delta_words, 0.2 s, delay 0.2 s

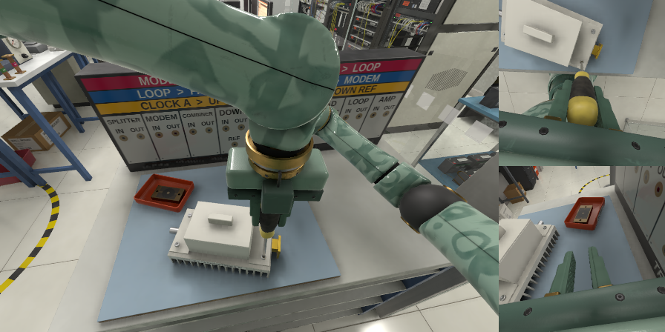R -5 365 408, -86 46 -19, -22 1 98, 20. L 30 274 169, 0 100 0, 100 0 -2, 29. Base. Head -7 44. Camera 493, 0 70 72, 100 0 0

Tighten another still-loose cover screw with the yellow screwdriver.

R right 0 L left 1 down 2 away 1 cw 51 close 29 B500500500
